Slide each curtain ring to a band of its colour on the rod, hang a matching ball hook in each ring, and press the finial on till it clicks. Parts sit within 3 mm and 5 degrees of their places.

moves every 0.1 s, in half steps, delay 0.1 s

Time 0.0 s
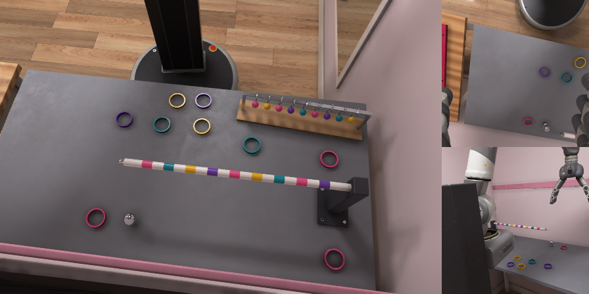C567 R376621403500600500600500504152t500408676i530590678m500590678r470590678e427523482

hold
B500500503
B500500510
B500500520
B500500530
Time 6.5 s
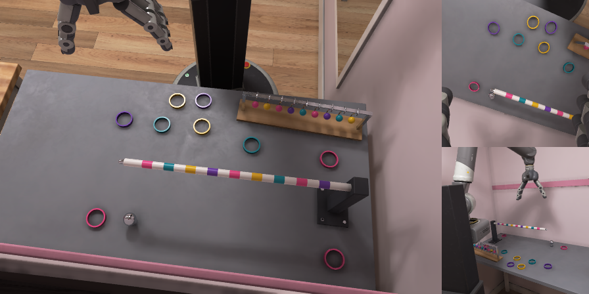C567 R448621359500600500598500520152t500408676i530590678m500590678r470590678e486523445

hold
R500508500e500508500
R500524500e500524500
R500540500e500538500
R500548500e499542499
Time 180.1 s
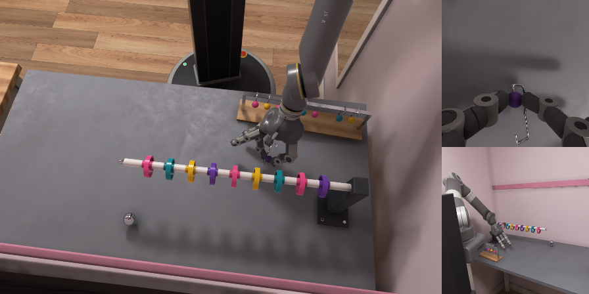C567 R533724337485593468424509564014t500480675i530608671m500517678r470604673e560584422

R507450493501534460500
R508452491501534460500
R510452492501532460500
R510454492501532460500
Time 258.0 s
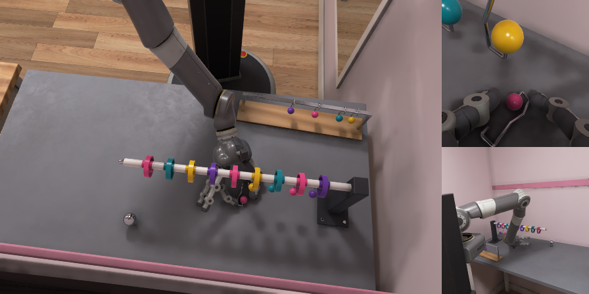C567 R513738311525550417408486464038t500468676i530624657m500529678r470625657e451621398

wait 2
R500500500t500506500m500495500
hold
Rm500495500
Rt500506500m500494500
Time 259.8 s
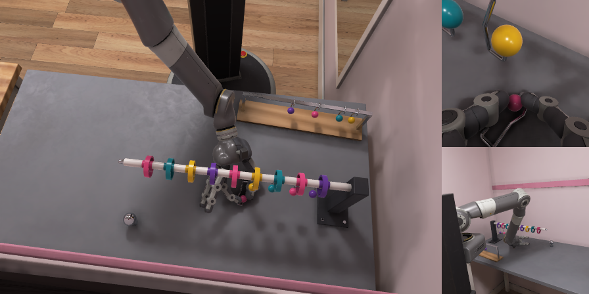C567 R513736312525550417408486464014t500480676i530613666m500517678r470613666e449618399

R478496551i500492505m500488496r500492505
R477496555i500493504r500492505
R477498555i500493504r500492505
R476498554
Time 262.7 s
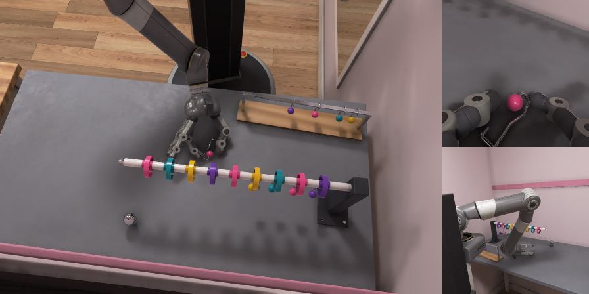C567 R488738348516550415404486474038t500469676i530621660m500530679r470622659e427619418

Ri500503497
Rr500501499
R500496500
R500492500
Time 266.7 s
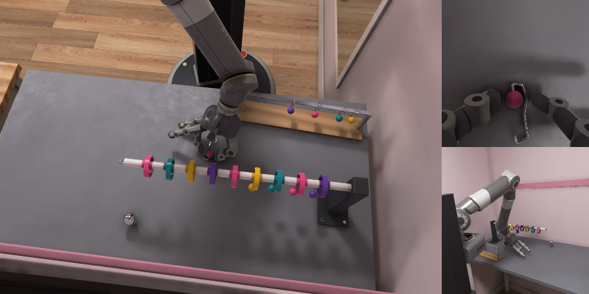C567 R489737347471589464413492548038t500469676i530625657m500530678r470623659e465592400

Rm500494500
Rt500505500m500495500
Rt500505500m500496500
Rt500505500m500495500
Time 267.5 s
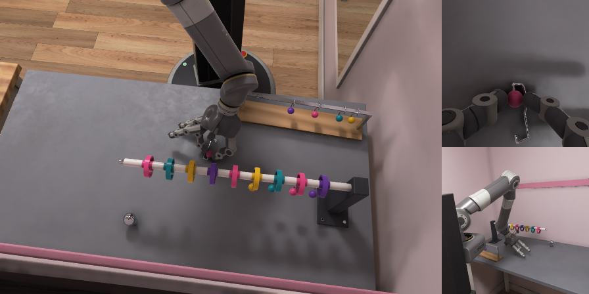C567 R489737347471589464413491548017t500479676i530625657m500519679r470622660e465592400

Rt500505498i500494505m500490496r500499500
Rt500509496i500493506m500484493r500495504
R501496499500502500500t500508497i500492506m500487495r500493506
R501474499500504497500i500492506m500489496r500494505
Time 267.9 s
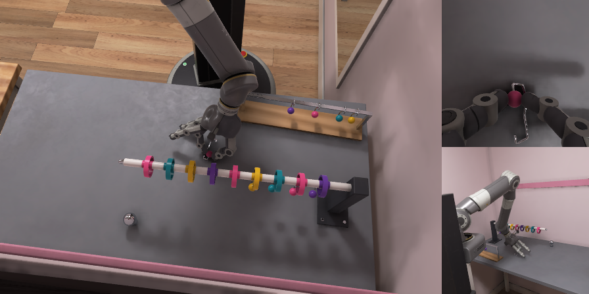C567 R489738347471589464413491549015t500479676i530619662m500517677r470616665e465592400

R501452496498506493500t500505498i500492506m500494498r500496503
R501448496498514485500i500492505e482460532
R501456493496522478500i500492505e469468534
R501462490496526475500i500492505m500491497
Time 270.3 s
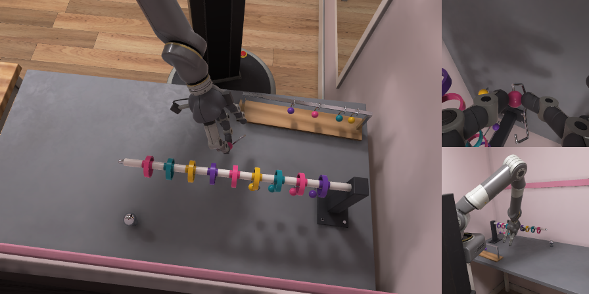C567 R501705341536581454525539589014t500480675i530595676m500517678r470597676e439577429

R514504494500520473500
R510504492500522473500
R509504490500524473500
R508508488499524472500
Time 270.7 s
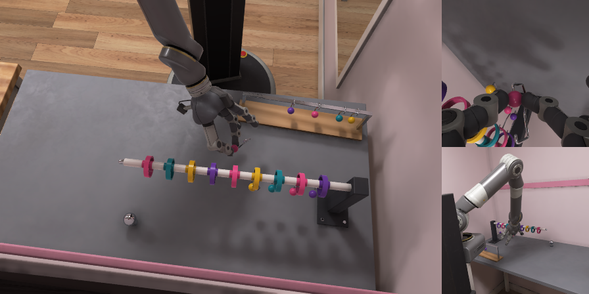C567 R505706339545572447550529582014t500480675i530595676m500517678r470597676e446575424

R506508487499522472500
R509508487500522473500
R508508485500524473500
R506510484499524475500
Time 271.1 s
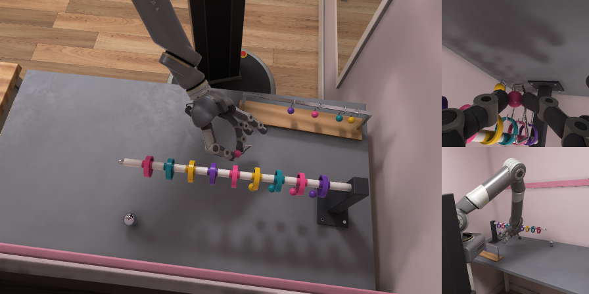C567 R507708335549562438569516571014t500480675i530595676m500517678r470597676e444581421

R505512480497524473500
R506512478499524472500
R505512480500524473500
R505510480499524475500
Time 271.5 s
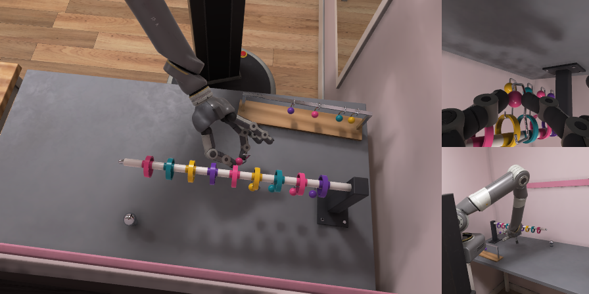C567 R508710330548551429583501556014t500480675i530595676m500517678r470597676e441590417

R506510481499522475500
R505510483498520479500
R504508487498516485500
R504504493498508490500
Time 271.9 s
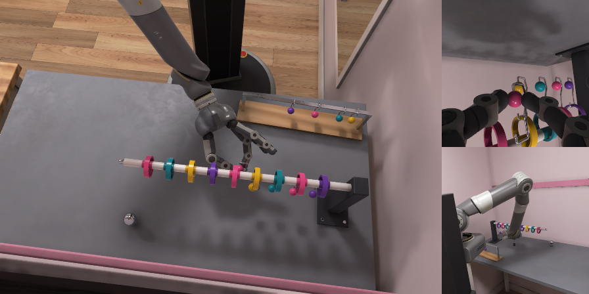C567 R508712327545544422589488544014t500480675i530595676m500517678r470597676e438597415

Rt500507498m500489497r500499500
Rt500504499m500493498
Ri500502499r500500499
R499500499i500503498r500502499
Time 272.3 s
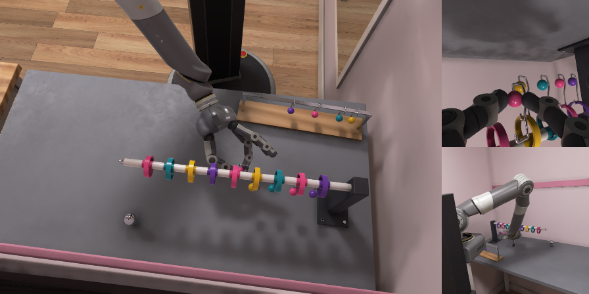C567 R509712326544542421589486542015t500479676i530595676m500518678r470596676e438600414

R499500486500500497500i500504498r500503498
R499500472500500494500e489518501
R497500465500502494500e490522499
R494498465500502494500i500502499r500502499e494518497
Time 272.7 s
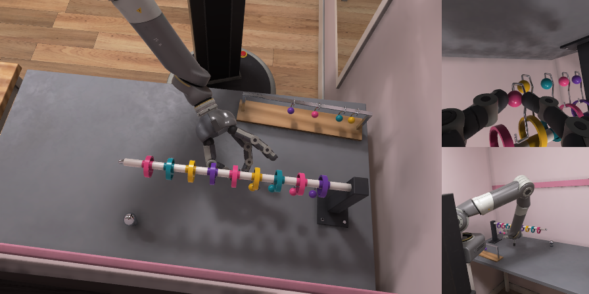C567 R509713322545541420589483542015t500479676i530599674m500518678r470598674e437602414

R492498476
R483500489
R479498497500500503500
R480498501
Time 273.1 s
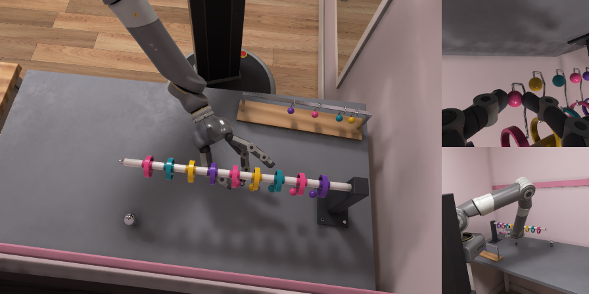C567 R506712317545540420589482541015t500479676i530600674m500518678r470599674e435605414

R486506503
R490512502
R494516500499500499500
R500518500498500496500
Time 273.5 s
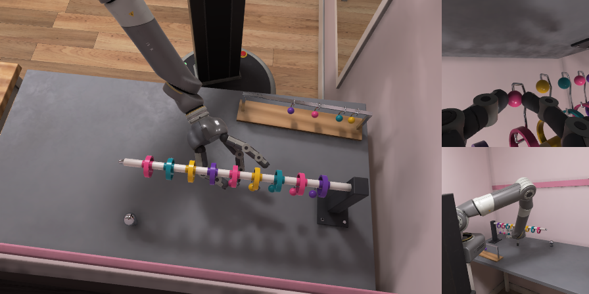C567 R503714317545540420589482542015t500479676i530600674m500518678r470599674e434605415

R501514501
hold
hold
Rt500504499m500494498
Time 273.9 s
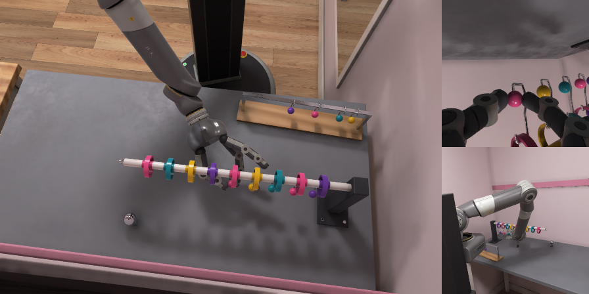C567 R503716318546539420589481542015t500479676i530600674m500518678r470599674e433609415

R499500501t500501499m500498499
Rt500499500m500501500
R499498504t500498500m500502500
R491490516t500497500m500503500
R484482532501498501500t500495500m500504500
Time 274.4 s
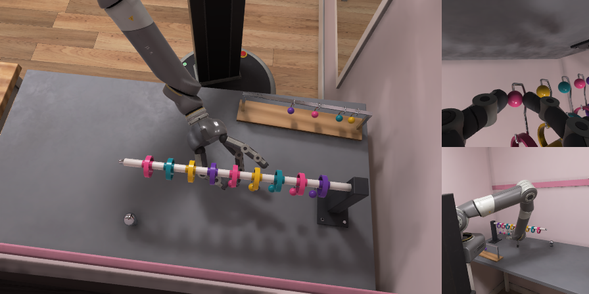C567 R503716319546539420589481542019t500478676i530600674m500520678r470599674e432607417

R492476541506492508500t500492500i500511494m500508500r500511494
R503474544511486518500i500518489r500518489
R520474540514480526500t500496500i500518488r500519488e539412511
R533474538518476530500i500513490r500513491e554408506
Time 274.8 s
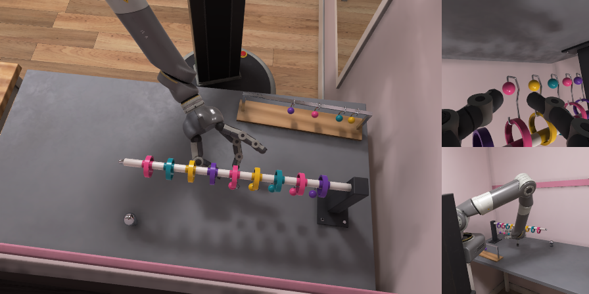C567 R501711328547548426587487547033t500471676i530613666m500527678r470612666e435593421

R539474538521474533500i500508493r500508494e565408505
R540476539521474536500i500505496r500504496e566416508
R542476541521474536500e559430513
R544478543523472534500i500502499r500503497e547446513
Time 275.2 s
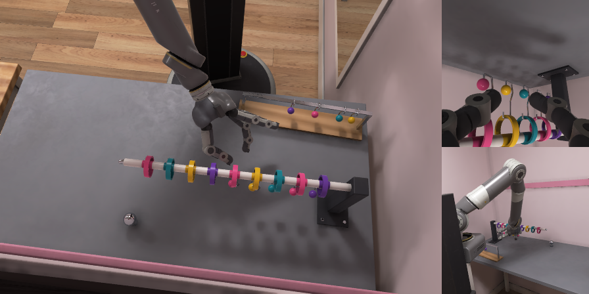C567 R508706336546567441580499561035t500470676i530623658m500528678r470622659e446578422

R547480543523472534500r500503497e533464511
R547482543523474534500r500503497e524478503
R553486546524474533500r500503497e528486493
R557488547523472532500r500503497e539490484
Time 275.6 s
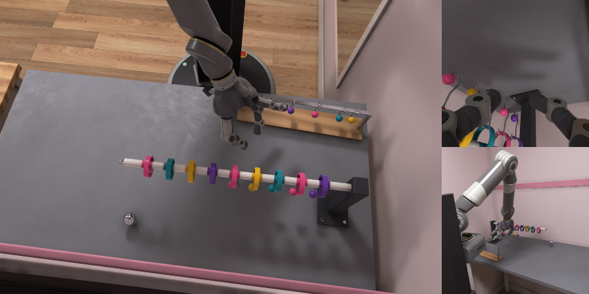C567 R518702346536585462565506576035t500470676i530624657m500528678r470620661e455569424

R562490551523472532500r500503497e551492476
R563492555521472533500e562492470
R572498560521470533500r500503497
R581506566517470532500r500503497
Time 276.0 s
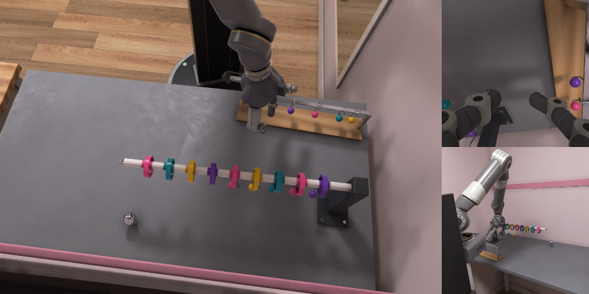C567 R530701358519597483546507589035t500470676i530624658m500528678r470618663e466566420

R584514568511472526500
R578516566505476521500
R558516553502482513500
R540514536499486507500r500506495
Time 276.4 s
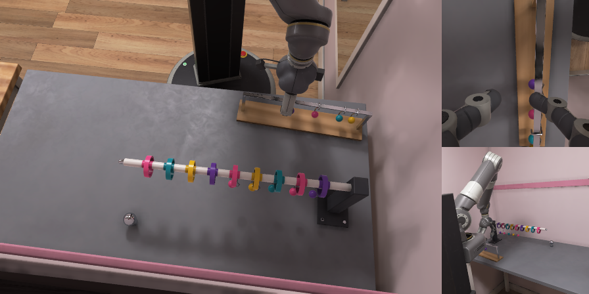C567 R547703373501600494525506597035t500470676i530624658m500528678r470616665e486565413

R521508519
hold
Rr500505496
R500500500r500505496
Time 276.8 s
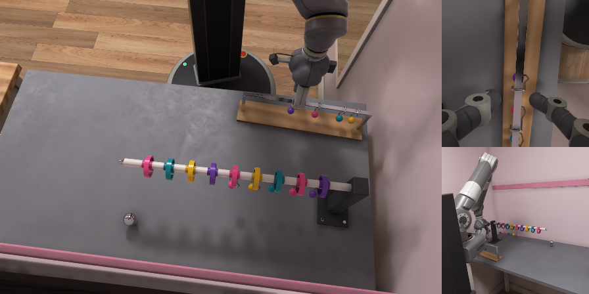C567 R553705378498600493519507598035t500470676i530624658m500528678r470618663e492565412

R501502501r500505496
R501516501r500504496e497512489
R499532501
R499540499
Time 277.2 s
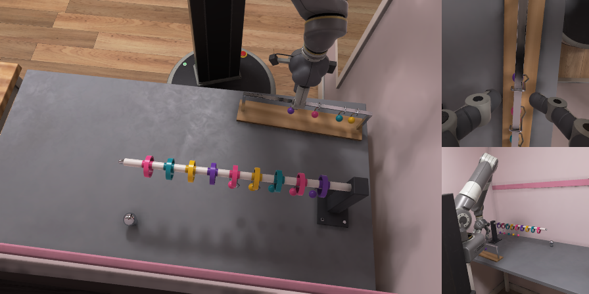C567 R553707378498600493519507598035t500470676i530624658m500528678r470623659e492566411

R500536500
R500522503
hold
hold
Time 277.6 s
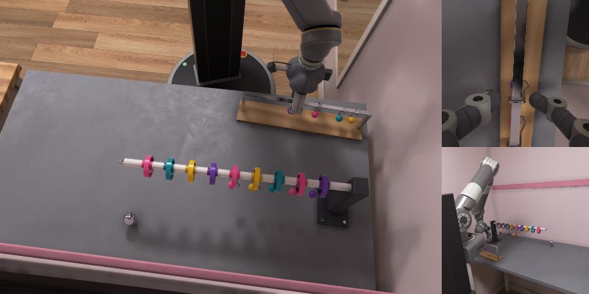C567 R553714378498600493519507598035t500470676i530624658m500528678r470624657e494570407

hold
Rt500505500m500495500
R499500499m500494500
Rt500505500m500494500
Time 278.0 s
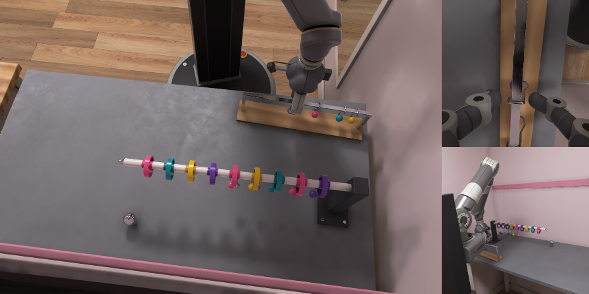C567 R553714378498600493519507598031t500472676i530624658m500526678r470625657e494570407

Rt500505500m500494500
Rt500505500m500494500
Rt500505500m500499500
Rt500502500
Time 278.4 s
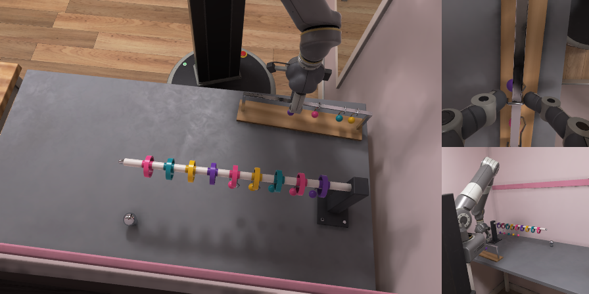C567 R553714378498600493519507598020t500477676i530624658m500521679r470625657e494570407

Rt500503499m500493498r500499501
Rt500505498i500497502m500488496r500494505
Rt500507497i500493506m500485494r500493506
R500496500501500499500i500491508m500486495r500492506
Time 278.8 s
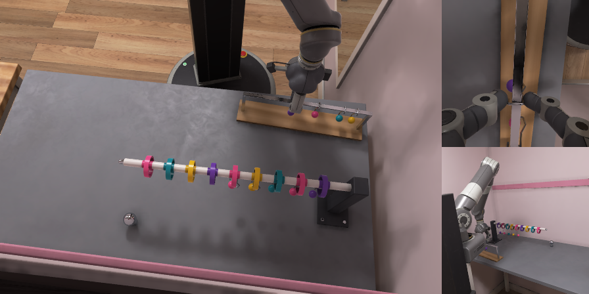C567 R553714378498600493519507598018t500478676i530620661m500520679r470621660e494570407

R501482499508500497500t500508497i500493506m500486495r500492506
R500468500515500498500i500494504r500492506
R501468511522500496500i500495503r500492505
R504470522527500495500i500497502r500492505
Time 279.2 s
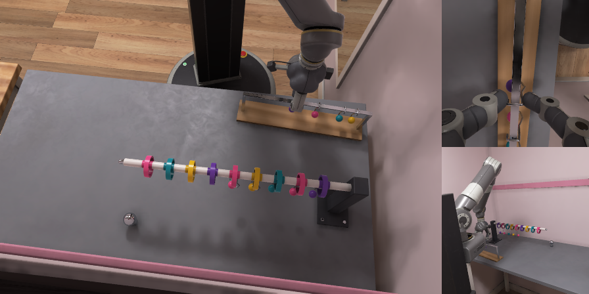C567 R553708379501600504519496598017t500479676i530607671m500519678r470611668e487572407

R502456521522500496500i500501499r500492505
R502436515514500497500i500503498r500492505e470490516
R500420508506500500500r500492504e463486523
R489420506r500493504e456486525
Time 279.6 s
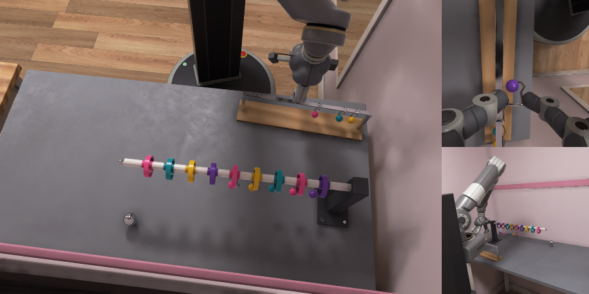C567 R554698383503599515518485597017t500479676i530604673m500519678r470602673e482571408

R454456521498504509500r500494503e456482530
R417500538495508514500e468470541
R397522539494510519500e477466546
R388524528494510519500
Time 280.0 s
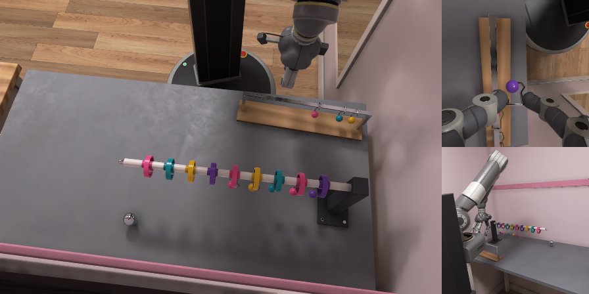C567 R541691388496599512523489597017t500479676i530605672m500519678r470596676e473566416

R386520515495508517500
R384516505497506519500e479480535
R384516500498506517500e477490528
R384518494498508517500e477494522
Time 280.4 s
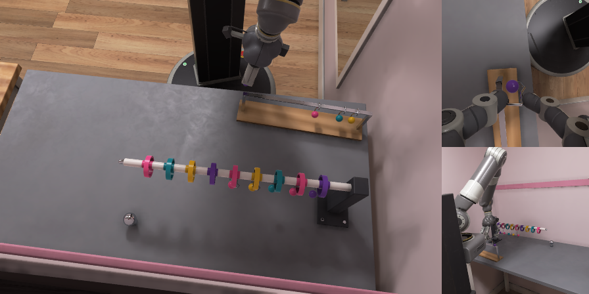C567 R515695391484598508530497595017t500479676i530605672m500519678r470595676e468560426

R386524494498508517500e479502511
R389532497501506517500e479510500
R394546501504504517500e485520484
R401558505505504518500
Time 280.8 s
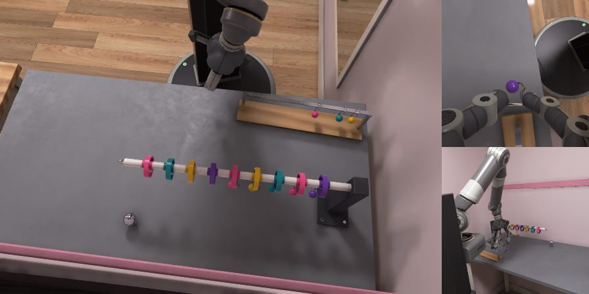C567 R486703391472595510535500594017t500479676i530605672m500519678r470595676e461562428

R416572510506504517500
R434580510506502514500
R468576503503500508500e492562444
R501566496500500506500e499556448
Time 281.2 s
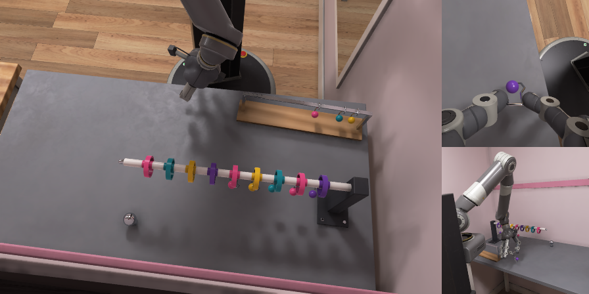C567 R472720392464592516537499593017t500479676i530605672m500519678r470595676e458573417

R525546490
R535528486
R536522484
R533524487
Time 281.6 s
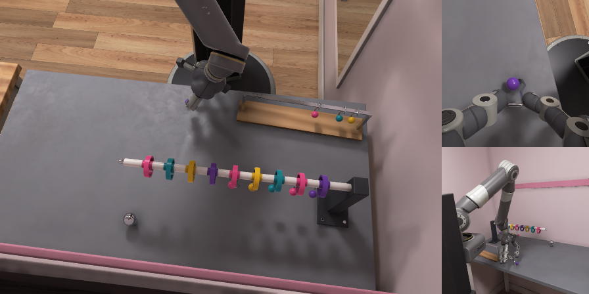C567 R478728390462591515537500593017t500479676i530605672m500519678r470595676e461581409

R529526489
R525526490
R515516495t500504499m500495499r500499500
Rt500503500m500497500e494508497
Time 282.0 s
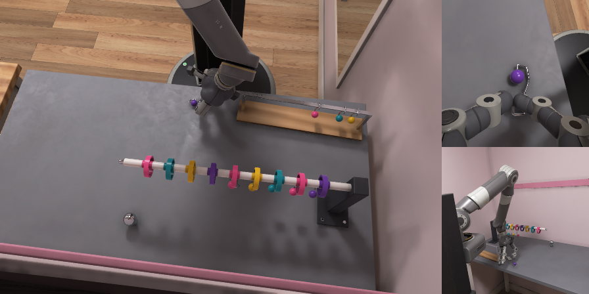C567 R483733388462591515537500593000t500485673i530605672m500507674r470595676e465586404

Rt500500503i500520484m500503504r500530480
R500500500t500500502m500502503
Rt500502502m500500503
Rt500494501i500506495m500510501r500508494
